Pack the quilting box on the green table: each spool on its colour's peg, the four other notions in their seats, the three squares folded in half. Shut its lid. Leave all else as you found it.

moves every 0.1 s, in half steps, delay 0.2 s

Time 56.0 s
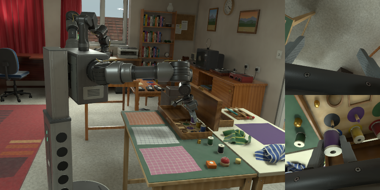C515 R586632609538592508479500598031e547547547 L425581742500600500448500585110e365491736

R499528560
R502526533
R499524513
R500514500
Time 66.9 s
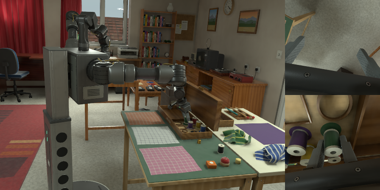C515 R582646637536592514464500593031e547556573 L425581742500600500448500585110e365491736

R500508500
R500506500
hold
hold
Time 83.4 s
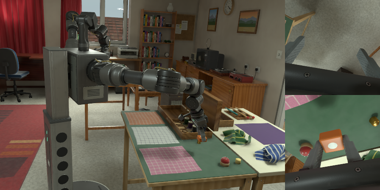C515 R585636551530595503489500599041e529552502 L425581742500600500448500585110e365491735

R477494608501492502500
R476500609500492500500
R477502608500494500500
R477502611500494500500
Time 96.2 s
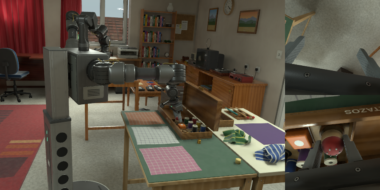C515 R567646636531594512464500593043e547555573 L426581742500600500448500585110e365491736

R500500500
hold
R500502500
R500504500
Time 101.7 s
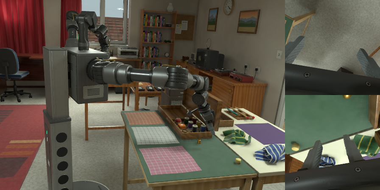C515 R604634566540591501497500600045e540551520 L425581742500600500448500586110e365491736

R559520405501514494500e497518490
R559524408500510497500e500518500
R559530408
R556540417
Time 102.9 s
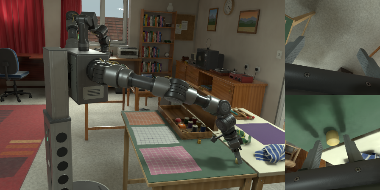C515 R629654528543590496508500600045e542568528 L425581742500600500448500585110e365491736

R500500500500500500497
hold
hold
R500500500500500500497
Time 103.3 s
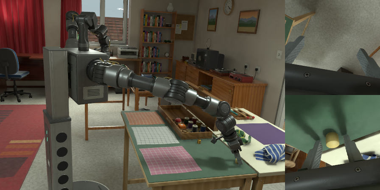C515 R630655528543590496508500600045e542568528 L425581742500600500448500585110e365491736

hold
R500498500500500500497
hold
R500498500500500500497
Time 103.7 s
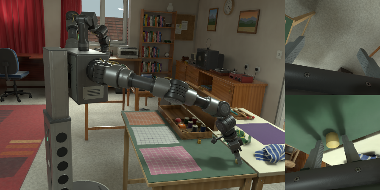C515 R630655528543590496508500600036e542569529 L425581742500600500448500585110e365491736

hold
R500500500500500500497
hold
R498500501500500500497
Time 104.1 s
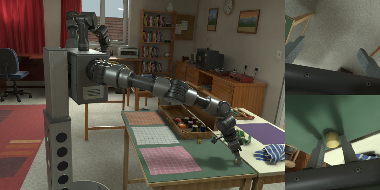C515 R630655528543590496508500600030e542568529 L425581742500600500448500585110e365491736

hold
R500500500500500500497
hold
R500500500500500500497
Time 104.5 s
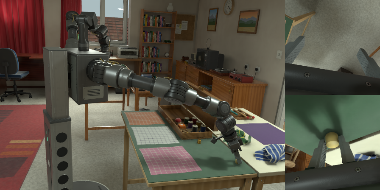C515 R630655528543590496508500600025e542568528 L425581742500600500448500585110e365491736

hold
R500500500500500500497
hold
R500500500500500500497
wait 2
R500486500
R500470500
R500446500
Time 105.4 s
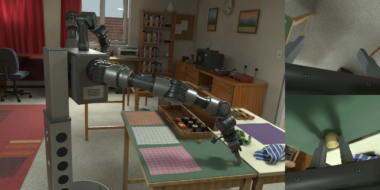C515 R630655528543590496508500600025e542569529 L425581742500600500448500585110e365491736

R495434504
R482428523500498500500e487440465
R467430546500496500500
R452446567500494500500
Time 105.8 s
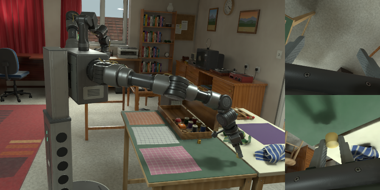C515 R629643530543590496508500600025e541560523 L425581742500600500448500585110e365491736

R445460577500492500500
R439474586500488500500
R438480588501488502500
R436486586501488502500
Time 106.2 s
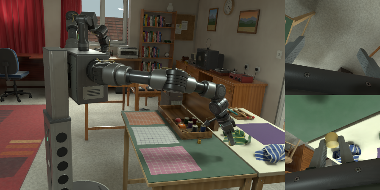C515 R620635541543590498504501600025e539554518 L425581742500600500448500585110e365491736

R438488588501488502500e498484501
R436492589500488500500
R437494590500488500500
R437496590501488502500
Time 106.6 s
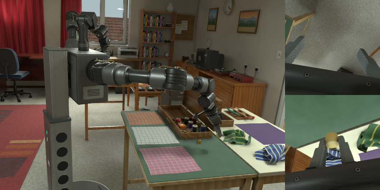C515 R609632558543590502496500600025e537552515 L425581742500600500448500585110e365491736

R438500588501488502500
R438502588501486502500e516494535
R436504586500486500500e519488546
R436504589500488500500
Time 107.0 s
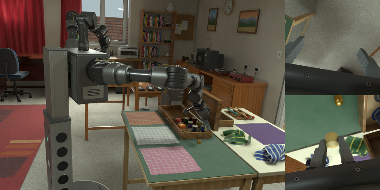C515 R597632575543590505488500599025e539550519 L425581742500600500448500585110e365491736

R436508589500490500500
R438512588501492502500
R440518584501494502500
R444528576
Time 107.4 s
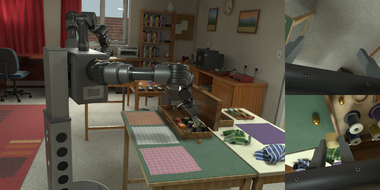C515 R585633592543590508481500598025e543549529 L425581742500600500448500585110e365491736

R451538565e517514574
R469548542
R486552518
R498544501
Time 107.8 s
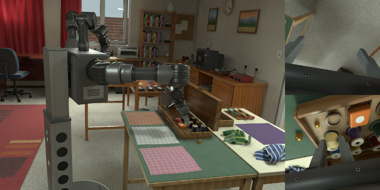C515 R575639606542590509479500598025e546551542 L425581742500600500448500585110e365491736

R500532497
hold
R500504500
hold
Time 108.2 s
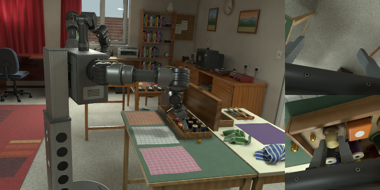C515 R574647606542590510479499598025e547556545 L425581741500600500448500585110e365491735

R500500500
hold
R500502500
R500504500
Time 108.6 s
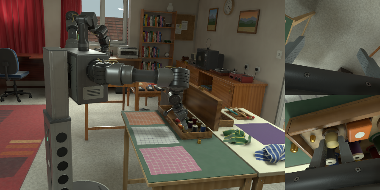C515 R574647607542590510479500598025e547556545 L425581742500600500448500585110e365491735

R500506500
R499508498
R499510498
R499512498
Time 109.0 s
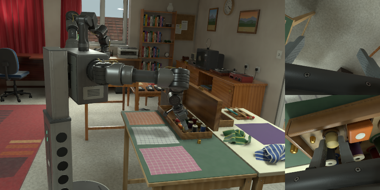C515 R574648607542590510479500598025e547557545 L425581742500600500448500585110e365491735

hold
R500504500
R500500500
hold
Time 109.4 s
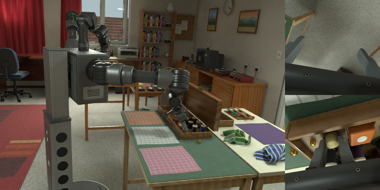C515 R574649606542590510479500598025e547558545 L425581742500600500448500585110e365491735

hold
hold
hold
hold
R500500500500500500509
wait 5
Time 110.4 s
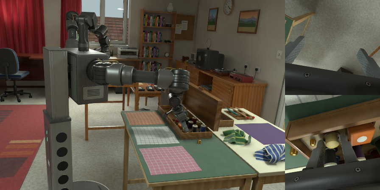C515 R574649606542590510479500598034e547558545 L425581742500600500448500585110e365491735

R497484500
R492468499
R489450498498496501500
R488446497496490501500
R492448496494478505500
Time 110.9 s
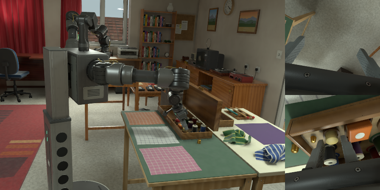C515 R573644606542590510478500598034e547555544 L425581742500600500448500585110e365491735

R496460491492468506500
R505472484490462507500
R512480476489460508500
R520486473489460508500e491482467
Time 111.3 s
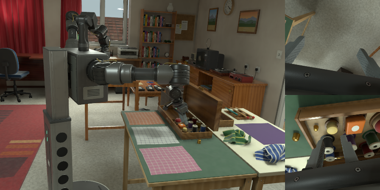C515 R572636605537592512461503592034e546550539 L425581742500600500448500585110e365491735

R522492472489460508503
R523496471489460508500
R523498471489462508500
R523500471489462508500
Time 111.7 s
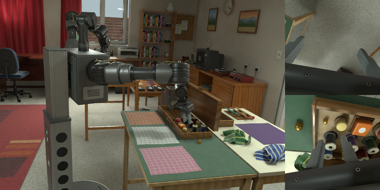C515 R575634600529595514440507580034e544548535 L425581742500600500448500585110e365492735

R525504470489460508500
R524506468489460508500
R524506468490460507500
R522506469490460507500
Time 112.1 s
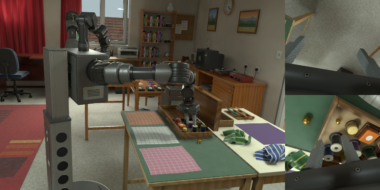C515 R580634594520597513421508561037e544547532 L425581742500600500448500585110e365492735

R523508471489460508503
R523510471489460508500
R523514471488460507500e506492525
R522516472488460507500
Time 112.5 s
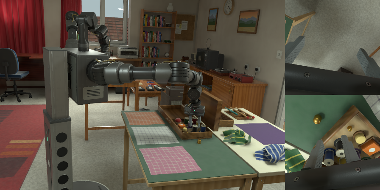C515 R584636589512599511408507538037e544547533 L425581742500600500448500585110e365492735

R523518474489460508500
R521524475489460508500
R518530477490462507500
R511540482491466504500
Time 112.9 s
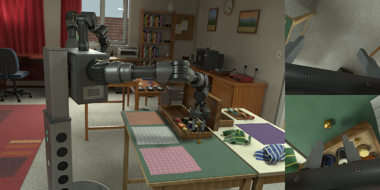C515 R588639583504600506401503513040e545546538 L425581742500600500448500585110e365491736

R506552488494474505500e507538527
R502562493495484504500
R500564497
R500552500
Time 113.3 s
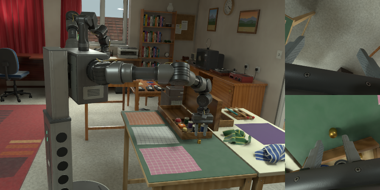C515 R590649580499600500400499491040e547553546 L425581742500600500448500585110e365491736

R500536500
R500518500
hold
hold
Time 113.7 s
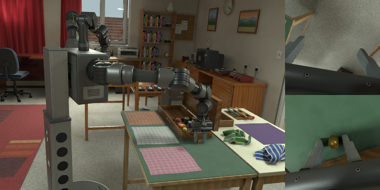C515 R591656580499600500400499490040e547558547 L425581742500600500448500585110e365491736

hold
R497498500500500500497
hold
R497498500
R497498500500500500497
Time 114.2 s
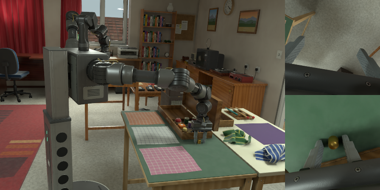C515 R590657580499600500400499490037e547558547 L425581742500600500448500585110e365491736

hold
R500500500500500500497
hold
R500500500500500500497
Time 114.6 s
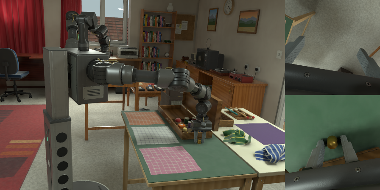C515 R590656580499600500400499490031e547558547 L425581742500600500448500585110e365491736

hold
R500500500500500500497
hold
R500500500500500500497
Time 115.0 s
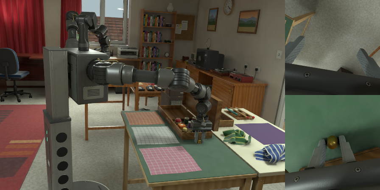C515 R590657580499600500400499490025e547558547 L425581742500600500448500585110e365491736

hold
R499500498500500500497
hold
R500498500500500500497
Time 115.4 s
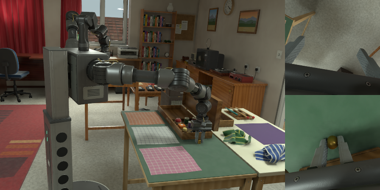C515 R590657580499600500400499490021e547558547 L425581742500600500448500585110e365491736

hold
R500500500500500500497
R500500500
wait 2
R500486500
R500470500
R500450500
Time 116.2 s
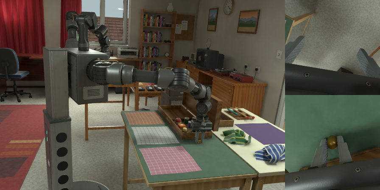C515 R590656580499600500400499490020e547558547 L425581742500600500448500585110e365491736

R497438502
R488436511
R478442524
R465460538
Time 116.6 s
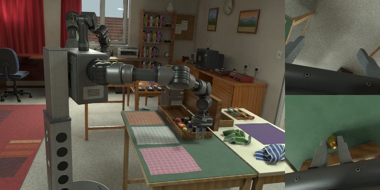C515 R590649580499600500400499490020e547553545 L425581742500600500448500585110e365491736

R457474546
R453490551e501486514
R453498551
R457510546
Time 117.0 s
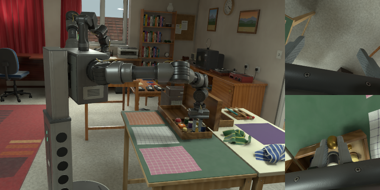C515 R584640586500600500400500490020e546548544 L425581742500600500448500585110e365491735

R464518539
R476524525
R488520511
R497514502
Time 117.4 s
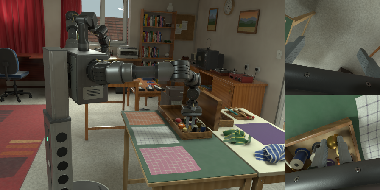C515 R576641595499600500400499490020e547548548 L425581742500600500448500585110e365491735

hold
hold
hold
R500500500
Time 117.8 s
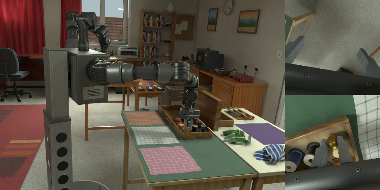C515 R575644596499600500400499490020e547550549 L425581742500600500448500585110e365491735

R501504502
R501508502
R500510500
R500510500
R499510498
